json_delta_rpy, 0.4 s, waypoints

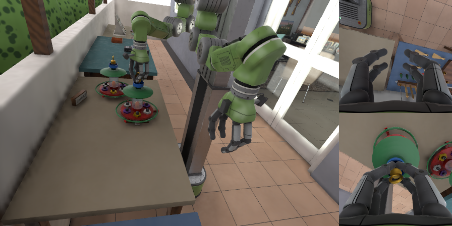R 344 132 233, 0 0 -100, 62 -78 0, 0, tips 19 -7 147, 18 8 147, -18 9 147, -18 -7 148. L 134 655 284, 0 0 -100, -21 98 0, 36, tips 18 26 147, 18 -26 147, -18 -26 147, -18 26 147. Base. Camera 404 1004 611, -23 -81 -54, -97 19 13

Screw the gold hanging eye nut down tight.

{"right": {"position": {"x": -0.1, "y": 0.1, "z": -0.7}, "rotation": {"roll": -0.2, "pitch": 0.0, "yaw": -49.3}, "thumb": {"thumb_x": -1.0, "thumb_y": 12.1, "thumb_z": -7.1}, "index": {"index_x": 0.0, "index_y": -20.9, "index_z": -11.1}, "middle": {"middle_x": 0.0, "middle_y": -20.3, "middle_z": -11.2}, "ring": {"ring_x": 0.0, "ring_y": 20.3, "ring_z": -11.2}}, "left": {"position": {"x": 0.1, "y": 0.3, "z": -0.2}, "thumb": {"thumb_x": 0.0, "thumb_y": -0.1, "thumb_z": 0.0}, "index": {"index_x": 0.0, "index_y": -0.5, "index_z": 0.0}, "middle": {"middle_x": 0.0, "middle_y": -0.1, "middle_z": -0.1}, "ring": {"ring_x": 0.0, "ring_y": -0.3, "ring_z": -0.1}}, "base": {"forward": -0.2, "left": 0.0, "turn_left": 0.0}}
